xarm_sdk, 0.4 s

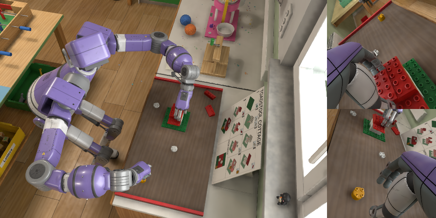R 460 -363 130, 0 0 -100, 43 90 0, 44, tips 15 17 124, 24 76 125, 6 76 125, -10 40 66. L 550 35 84, 1 0 -100, 4 100 0, 57, tips 15 -10 124, 24 -82 125, 7 -82 125, -10 -44 55. Base. Camera 664 -801 1290, -13 56 -81, 97 24 0
right.set_servo_cartesian([459.7, -362.6, 129.6, 180.0, -0.1, 154.7])
right.set_gripper_position(391)
right.move_thumb(14.9, 17.0, 124.2)
right.move_index(23.7, 76.2, 125.5)
right.move_middle(6.2, 76.2, 125.3)
right.move_ring(-10.1, 40.0, 66.0)
left.set_servo_cartesian([549.6, 35.3, 83.7, -179.9, 0.5, 177.7])
left.set_gripper_position(506)
left.move_thumb(15.4, -9.5, 124.3)
left.move_index(24.1, -81.7, 125.3)
left.move_middle(6.7, -81.7, 124.9)
left.move_ring(-9.9, -43.5, 55.5)
base.move(0.0, 0.0, 0.0)

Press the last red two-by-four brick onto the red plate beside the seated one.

right.set_servo_cartesian([459.6, -362.6, 129.8, 180.0, -0.1, 154.7])
right.set_gripper_position(392)
right.move_thumb(15.0, 16.8, 124.2)
right.move_index(23.8, 76.4, 125.5)
right.move_middle(6.2, 76.4, 125.3)
right.move_ring(-10.1, 39.6, 66.1)
left.set_servo_cartesian([550.0, 35.0, 73.8, -179.9, 0.4, 177.6])
left.set_gripper_position(377)
left.move_thumb(19.2, -50.7, 114.2)
left.move_index(22.3, -60.6, 121.6)
left.move_middle(5.9, -60.3, 119.0)
left.move_ring(-9.9, -43.5, 55.4)
base.move(0.0, 0.1, 0.0)
